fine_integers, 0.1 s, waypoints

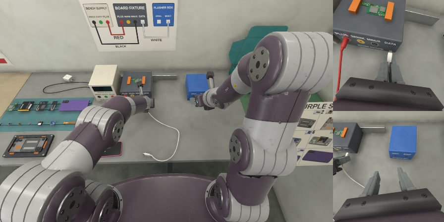R 477 -174 148, 61 15 -78, 25 -97 1, 50. L 556 76 41, 64 -1 -76, -3 -100 0, 11. Base. Head -3 54. Camera 15 -4 712, 58 -3 -81, -5 -100 0
47692,-17378,14789,-28667,-3720,-10171,4959,55588,7601,4139,29452,-398,10758,1093,0,0,0,-498,9492

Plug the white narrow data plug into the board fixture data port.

47697,-17381,14792,-28664,-3726,-10171,4960,55777,7669,4049,29451,-400,10757,31,0,56,1,-477,9487
